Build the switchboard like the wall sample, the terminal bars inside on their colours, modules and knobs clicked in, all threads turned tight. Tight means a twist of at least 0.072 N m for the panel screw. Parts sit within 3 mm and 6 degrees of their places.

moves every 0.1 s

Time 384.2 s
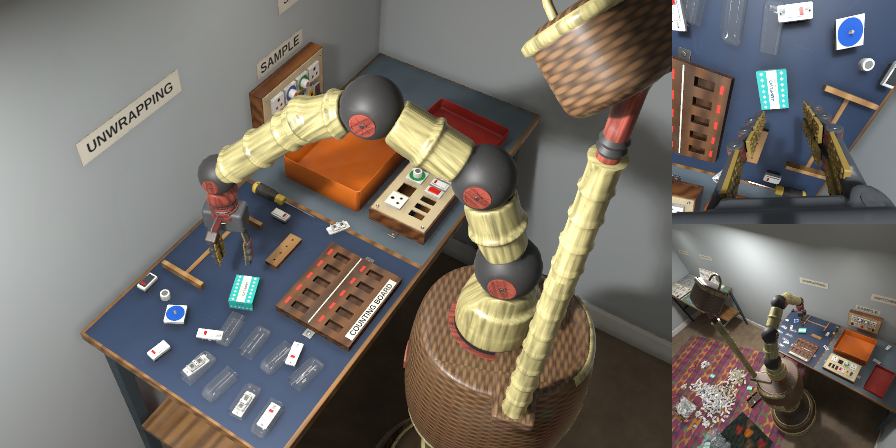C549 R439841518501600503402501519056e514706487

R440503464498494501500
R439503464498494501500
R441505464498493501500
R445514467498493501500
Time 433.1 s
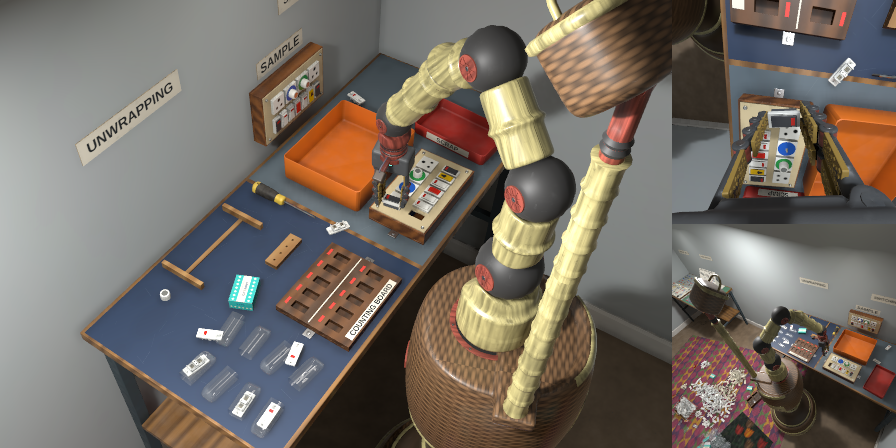C549 R539838565504600509410500543047e563688496

R557521518501516498500
R538532512501512498500
R518535508501508499500
R504525503
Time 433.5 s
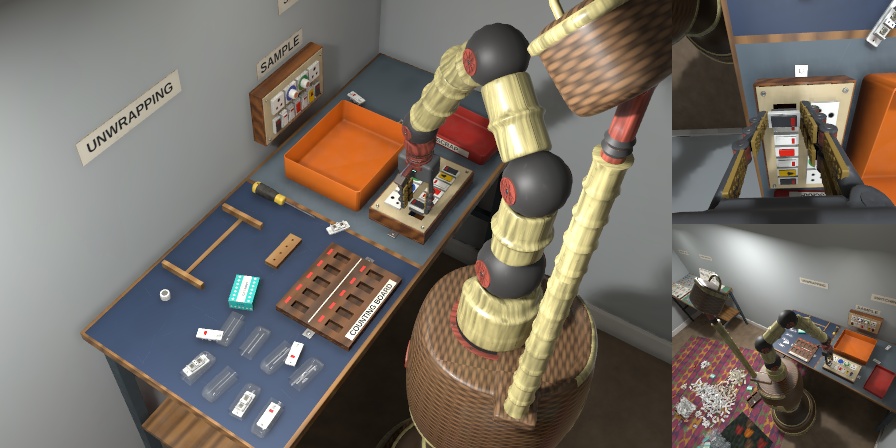C549 R553850569506599508417500556047e566693505

R499511501
hold
hold
hold
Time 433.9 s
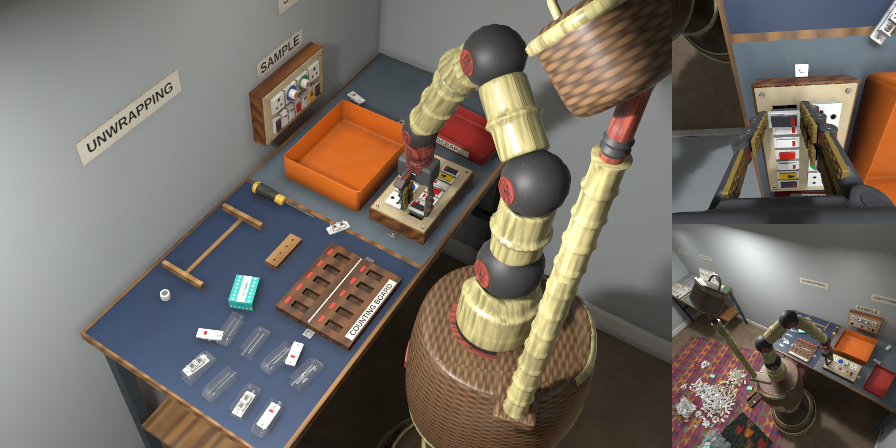C549 R553851569506599509417500556047e565694506

R498500500
hold
R496499499
hold
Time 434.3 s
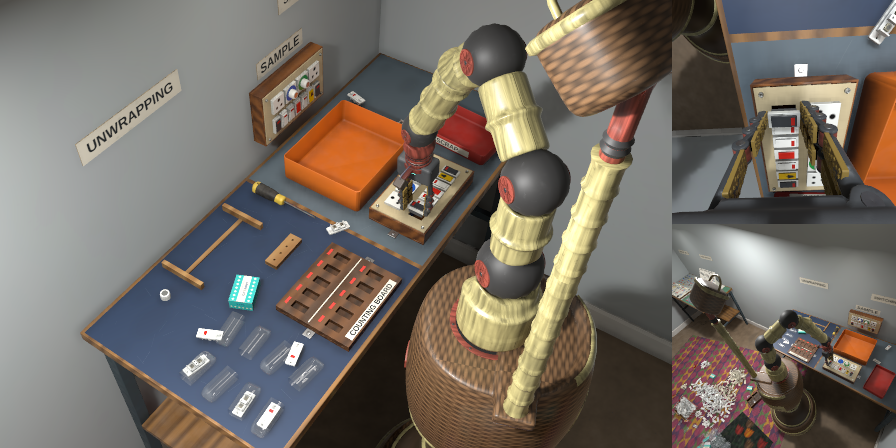C549 R552850570506599509417500556047e565694506

R497500499
hold
hold
hold
R499503498503500497500
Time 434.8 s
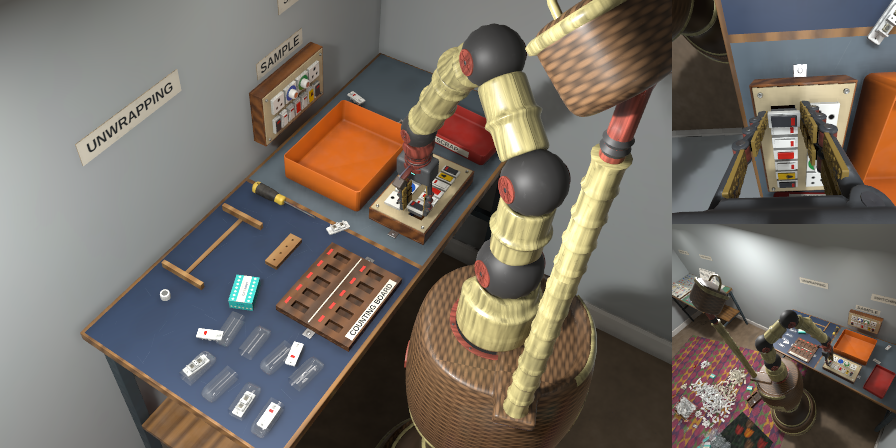C549 R552851570506599509417500556047e565694506

R499506497505500495500
R498507497505500495500
R498505498
R498505499
